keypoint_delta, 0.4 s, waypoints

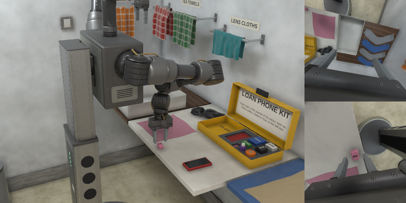R 46 822 1439, 0 100 0, -93 0 -38, 46. L -62 331 2010, 0 100 0, -43 0 90, 110. Base. Camera 1648, 0 39 92, 100 -1 0

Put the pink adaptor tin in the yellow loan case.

R500526500501499500501500501 L500500500 B500500500
